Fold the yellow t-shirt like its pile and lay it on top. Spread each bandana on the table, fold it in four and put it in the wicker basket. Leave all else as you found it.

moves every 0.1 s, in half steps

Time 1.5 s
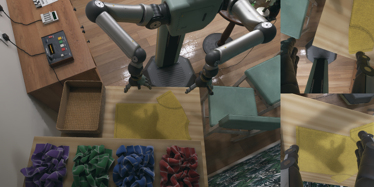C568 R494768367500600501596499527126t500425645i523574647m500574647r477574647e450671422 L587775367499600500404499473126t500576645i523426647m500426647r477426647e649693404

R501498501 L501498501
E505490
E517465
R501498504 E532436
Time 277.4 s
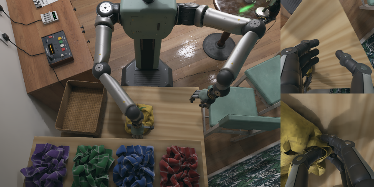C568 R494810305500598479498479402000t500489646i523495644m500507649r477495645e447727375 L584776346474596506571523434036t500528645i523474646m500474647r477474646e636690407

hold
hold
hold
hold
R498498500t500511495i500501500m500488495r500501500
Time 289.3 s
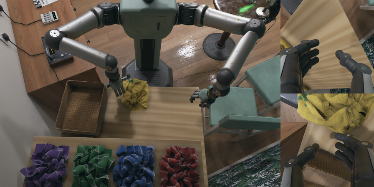C568 R462789373500600500548500412034t500473645i523525647m500525647r477525646e398690399 L584776346475597506572523434036t500528645i523474646m500474647r477474646e637690408

B474520500
B466527500
B459532500
B454536500
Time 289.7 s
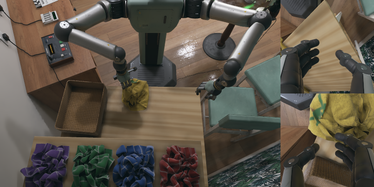C568 R474789388500600500548500412034t500473645i523525647m500525647r477525646e410690413 L596776361474597506572523434036t500528645i523474646m500474647r477474646e649690422

B452538500
B450540500
B451539500
B454537500
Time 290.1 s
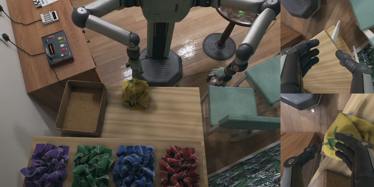C568 R492789409500600500548500412034t500473645i523525647m500525647r477525646e428690434 L614776382474596505571523434036t500528645i523474646m500474647r477474646e666690443

B458534500
B464528500
B471523500
B481515500
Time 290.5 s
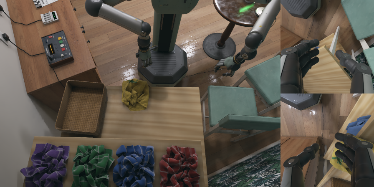C568 R506788425500600500548500412034t500473645i523525647m500525647r477525646e441690450 L628776398474596505571523434036t500528645i523474646m500474647r477474646e680690459

B490508500
hold
hold
hold
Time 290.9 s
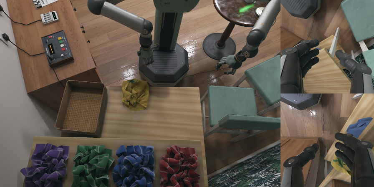C568 R508789427500600500548500412034t500473645i523525647m500525647r477525646e443690453 L629776400474596506571523434036t500528645i523474646m500474647r477474646e682690461

hold
hold
R508504506500498496500t500497500i500503500m500503500r500503500
R518512506498496492500t500493500i500507500m500507500r500507500
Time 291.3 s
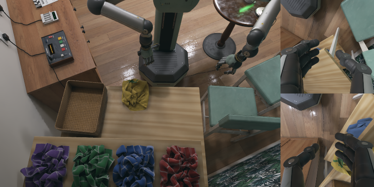C568 R509789428501600500548499412035t500473645i523525647m500525647r477526646e443691453 L630776400474596505571523434036t500528645i523474646m500474647r477474646e682690461

R528518507498494486500t500490500i500510500m500510500r500510500
R538520511498492480500t500488500i500512500m500512500r500512500
R548522515493490476500t500487500i500512500m500512500r500512500 L498498502
R554520517491490472500t500487500i500512500m500512500r500512500
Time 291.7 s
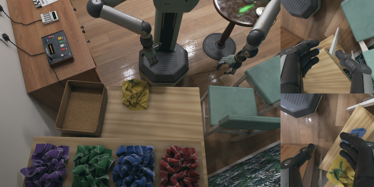C568 R517794429515599497553490416058t500462645i523537647m500537647r477538646e441696453 L630776400474596506571523434036t500528645i523474646m500474647r477474646e682690461

R554518517491492470500t500487500i500512500m500512500r500512500
R552514517489492470500t500489500i500510500m500510500r500510500e472534517
R550508513485494470500
R546504511485496468500
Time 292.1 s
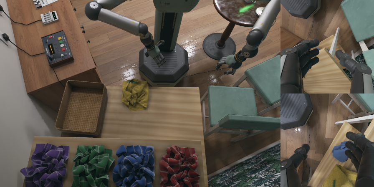C568 R528797432534594492554474420081t500450645i523549647m500549647r477549647e435704456 L630776400474596506571523434036t500528645i523474646m500474647r477474646e682690461

R542500509483500468500
R536496503481502470500
R532494499479504470500
R526492495479506472500
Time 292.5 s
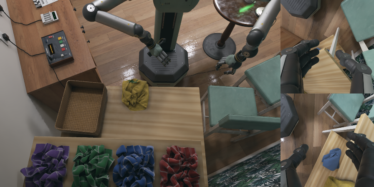C568 R539797432555580478543450425085t500448645i523551647m500551647r477551647e428714463 L630776400474596506571523434036t500528645i523474646m500474647r477474646e682690461

R520492494477508475500
R514492490477512475500
R508494486477514475500
R502496482475516479500
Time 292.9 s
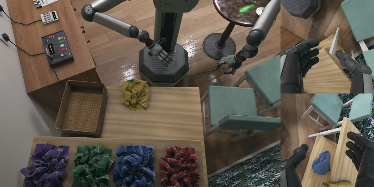C568 R542795429566564461526431432085t500448645i523551647m500551647r477551647e423724473 L630776400474596506571523434036t500528645i523474646m500474647r477474646e682690461

R494498480474518481500e487544536
R487500478474520483500e493542528
R481504476476522485500
R475506477476522487500
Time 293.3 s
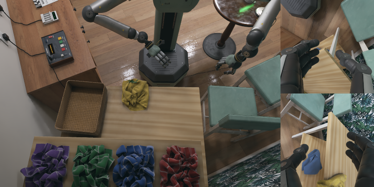C568 R540795424565547440508418444085t500448645i523551647m500551647r477551647e421733479 L630776400474596506571523434036t500528645i523474646m500474647r477474646e682690461

R467510479476524491500
R461516479476526493500
R458518481476528495500
R454522483478528497500
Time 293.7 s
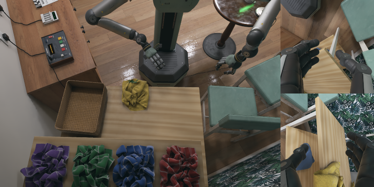C568 R531798419554532422495409459085t500448645i523551647m500551647r477551647e423744483 L630776400474596506571523434036t500528645i523474646m500474647r477474646e682690461

R448526487480528498500
R444526489480528500500
R440528495482530504500e524550507
R436530502484530506500e522550517
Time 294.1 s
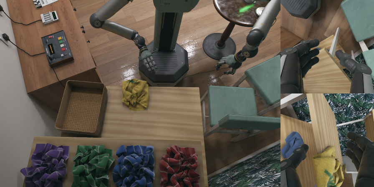C568 R518804416536521409489404474085t500448645i523551647m500551647r477551647e427755486 L629776400474596506571523434036t500528645i523474646m500474647r477474646e682690461

R434532506484528508500e517552538
R432534512486528510500e515552550
R428534518488528510500e513548560
R429530524490528510500e512542564
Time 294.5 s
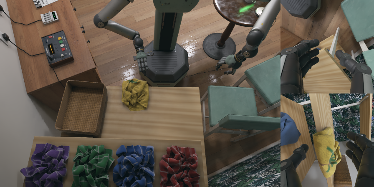C568 R502812418515513402492401486085t500448645i523551647m500551647r477551647e430765496 L630776400474596506571523434036t500528645i523474646m500474647r477474646e682690461

R437526526492524512500e511532560
R449520523494520510500e511524554
R460514519496514508500e509518544
R472510517496510506500e505514532
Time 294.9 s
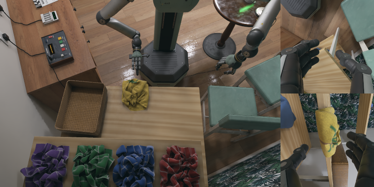C568 R490817424500509400499400491085t500448645i523551647m500551647r477551647e432771508 L630776400474596506571523434036t500528645i523474646m500474647r477474646e682690461

R486504508e504508516
hold
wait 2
R500498502
hold
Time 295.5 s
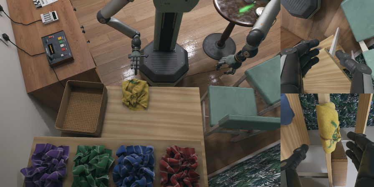C568 R488817424497508400500400492085t500448645i523551647m500551647r477551647e432772511 L630776400474596506571523434036t500528645i523474646m500474647r477474646e682690461

R500496496
R500490486
R499484476e498498502
R501480466e500500508
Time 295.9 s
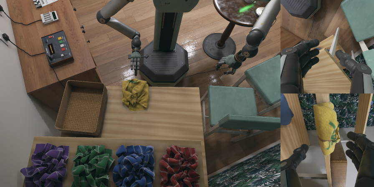C568 R488815421497508400499400492085t500448645i523551647m500551647r477551647e432771511 L629776400474596506571523434036t500528645i523474646m500474647r477474646e682690461

R501484460e502502504
R501488458e504506500
R499494458e506508502
R499496456e508508496
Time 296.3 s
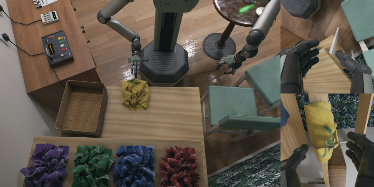C568 R488813412497508400499400492085t500448645i523551647m500551647r477551647e433773511 L630776400474596506571523434036t500528645i523474646m500474647r477474646e682690461

R499498456
R499500456
R499500460
R497498466
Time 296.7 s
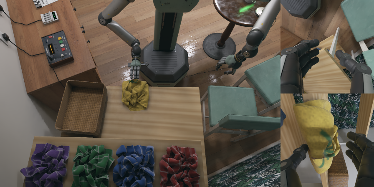C568 R488814403497508400499400492085t500448645i523551647m500551647r477551647e435774508 L630776400474596506571523434036t500528645i523474646m500474647r477474646e682690461

R498500480
hold
R500498500
hold
hold
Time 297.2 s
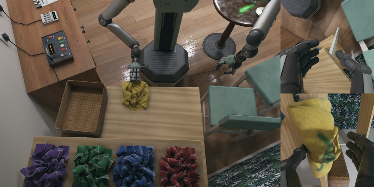C568 R488814399497509400499400491085t500448645i523551647m500551647r477551647e435774506 L630776400474596506571523434036t500528645i523474646m500474647r477474646e682690461

R500506504
R500516504
R500520504
R500520500
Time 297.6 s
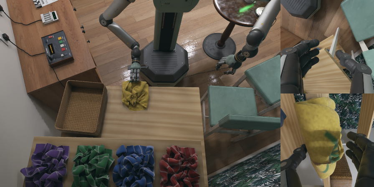C568 R488817399497509400499400491085t500448645i523551647m500551647r477551647e436775507 L630776400474596506571523434036t500528645i523474646m500474647r477474646e682690461

R500518496
R500514492
hold
R500500500
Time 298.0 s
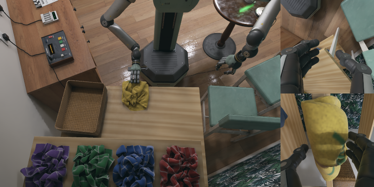C568 R488820398497509400499400491085t500448645i523551647m500551647r477551647e438777506 L630776400474596506571523434036t500528645i523474646m500474647r477474646e682690461

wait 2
Rt500506500i500497500m500498500r500496500
R500496502t500507500i500496500m500496500r500495500
Ri500496500r500495500
R498496504t500503500i500496500m500496500r500495500
R498494504t500501500i500496500m500496500r500495500
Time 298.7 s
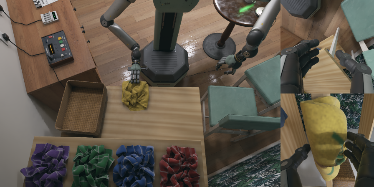C568 R488820398497509400499400491076t500454645i523547647m500547647r477546646e437777506 L630776400474596506571523434036t500528645i523474646m500474647r477474646e682690461

R500494502i500495500m500496500r500495500
Rt500501500i500495500m500496500r500495500
R500496500t500503500i500495500m500496500r500495500
R500494502i500495500m500496500r500495500
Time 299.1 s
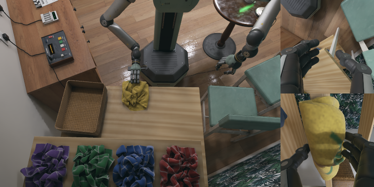C568 R488819398497509400499400491071t500454645i523541647m500543647r477540646e437776506 L630776400474596506571523434036t500528645i523474646m500474647r477474646e682690461

Rt500504500i500495500m500495500r500495500
R500496502t500504500i500495500m500495500r500495500
R500496502t500504500i500495500m500495500r500495500
R500496502t500505500i500495500m500495500r500495500
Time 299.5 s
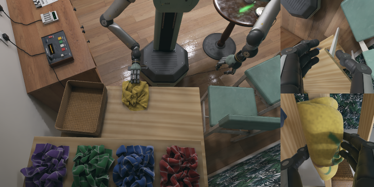C568 R488818398497509400499400491063t500457645i523537647m500538647r477535647e437776506 L630776400474596506571523434036t500528645i523474646m500474647r477474646e682690461

R498496502t500505500i500495500m500495500r500495500
R498496502t500505500i500495500m500494500r500495500
R500496502t500505500i500495500m500494500r500495500
R500494502t500505500i500494500m500494500r500495500
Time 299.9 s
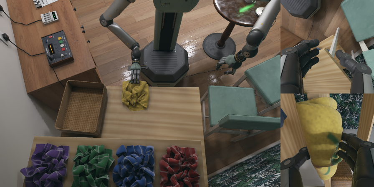C568 R488818398497509400499400491052t500462645i523531647m500532647r477530647e437776506 L630776400474596506571523434036t500528645i523474646m500474647r477474646e682690461

Rt500505500i500494500m500494500r500495500
R500496502t500506500i500494500m500494500r500495500
R500496502t500506500i500494500m500494500r500495500
R498496502t500506500i500494500m500494500r500495500
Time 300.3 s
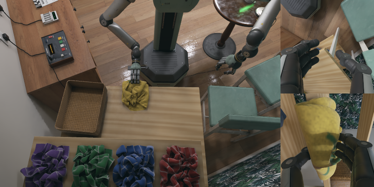C568 R488817398497509400499400491039t500468645i523524647m500525647r477524647e436776507 L630776400474596506571523434036t500528645i523474646m500474647r477474646e682690461

R498496502t500506500i500494500m500494500r500495500
R500494502t500506500i500494500m500494500r500495500
Rt500506500i500494500m500494500r500495500
R500496500t500506500i500494500m500494500r500495500
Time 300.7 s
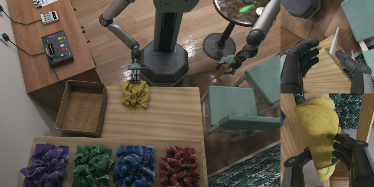C568 R488816398497509400499400491028t500474645i523518647m500519647r477519647e436775507 L630776400474596506571523434036t500528645i523474646m500474647r477474646e682690461

R500496500t500506500i500494500m500494500r500495500
R500496502t500506500i500494500m500494500r500495500
R500496502t500506500i500494500m500493500r500495500
Rt500506499i500493499m500493499r500494499
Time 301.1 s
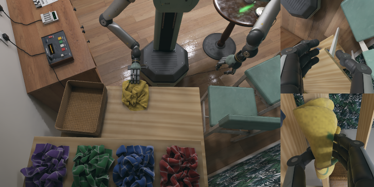C568 R488816398497509400499400491015t500480646i523511647m500512648r477513647e436775507 L630776400474596506571523434036t500528645i523474646m500474647r477474646e682690461

Rt500507499i500493499m500492499r500494500
R500498502t500507499i500493499m500492499r500494500
Ri500494499m500493499r500495500
Rt500502500i500494500m500492499r500494500
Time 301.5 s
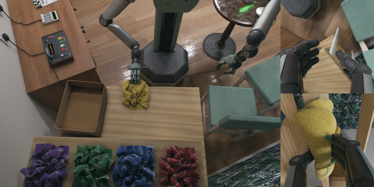C568 R488816398497509400499400491007t500483646i523506647m500508648r477509647e436775507 L630776400474596506571523434036t500528645i523474646m500474647r477474646e682690461

Rt500501499i500494499r500493499
Rr500493499
Rt500507497i500497498m500495497r500496498
Rt500513495i500495497m500493496r500495497
Rt500518493i500493496m500491495r500494496
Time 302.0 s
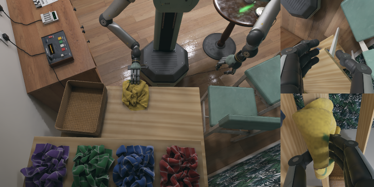C568 R488816398497509400499400491005t500482645i523502647m500506648r477505647e436775507 L630776400474596506571523434036t500528645i523474646m500474647r477474646e682690461

Rt500518493i500492496m500490495r500493496
Ri500493497r500493497
Rt500516494
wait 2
R498494502t500515494i500494497m500490495r500494497
R498486502t500511496i500499498m500494497r500498498
R500478502t500507499i500505500m500500499r500503500
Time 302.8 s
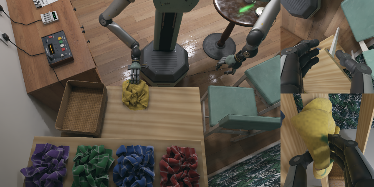C568 R488814398497509400499400491006t500484645i523502646m500507648r477505646e435775507 L630776400474596506571523434036t500528645i523474646m500474647r477474646e682690461

R500474502t500505499i500507500m500502498r500505500
R500472502502500502500i500507500m500502498r500505500e488486492
R500470502t500505499i500505500e486484490
R500468500502500500500t500506499
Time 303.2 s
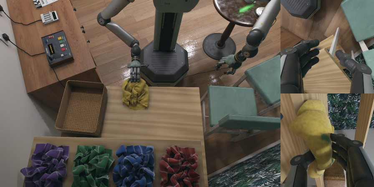C568 R488809398497510401500400490008t500486645i523510646m500512647r477510647e433772506 L630776400474596506571523434036t500528645i523474646m500474647r477474646e682690461

R500470498t500503499i500501500
R498470496t500505498i500497499m500496499r500497499
R498470496502500500500t500508496i500494498m500493498r500495498
R500470494t500509496i500494498r500494498
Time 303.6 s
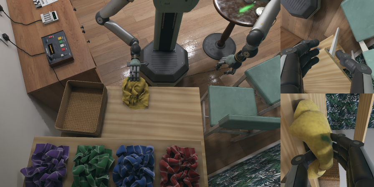C568 R487802397497511401500401489007t500488645i523510646m500512647r477510646e430769505 L629776400474596506571523434036t500528645i523474646m500474647r477474646e682690461

R500470494502500500500
R500470494
R498470492502500500500t500507497r500497499
R500478494
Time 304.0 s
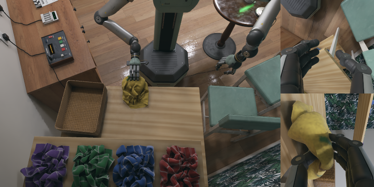C568 R487796395497513401500401487006t500488645i523508646m500512647r477508646e429766504 L630776400474596506571523434036t500528645i523474646m500474647r477474646e682690461

R500484496
hold
Rm500494498
hold
Rt500506497
hold
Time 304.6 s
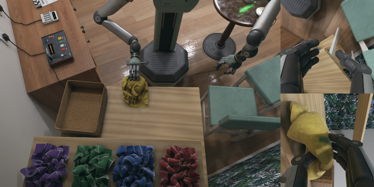C568 R487794394497513401500401487007t500488645i523508646m500512647r477508646e428766504 L629776400474596506571523434036t500528645i523474646m500474647r477474646e682690461

hold
Rt500507497
Rt500509496m500493497
R500504506i500497499r500497499
R500510508
R500518512498500500500r500496499
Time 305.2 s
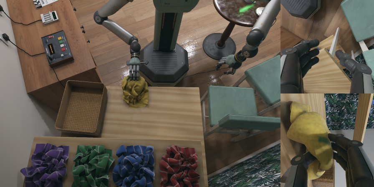C568 R487796395497513401500401487006t500488644i523507645m500512647r477508646e428766504 L630776400474596506571523434036t500528645i523474646m500474647r477474646e682690461

R502524514496500500500
R500530516494500500500t500509496
R500532516494500500500
R500530514496500500500r500497499
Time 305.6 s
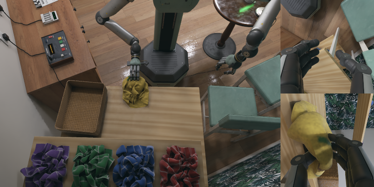C568 R488803399497510400500400490006t500488644i523507645m500512647r477508646e431770506 L630776400474596506571523434036t500528645i523474646m500474647r477474646e682690461

R500530514
R500532514498500500500
R500532512t500509497e510510500
R500530512
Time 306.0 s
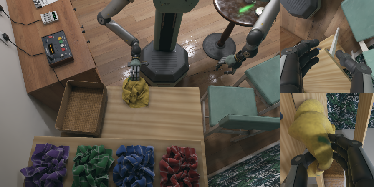C568 R488810401497508400500400492006t500488644i523507645m500512647r477508646e433772508 L630776400474596506571523434036t500528645i523474646m500474647r477474646e682690461

R498530510
R500526508t500508497m500494498
R500518506t500507497i500498499r500498499
R500510506
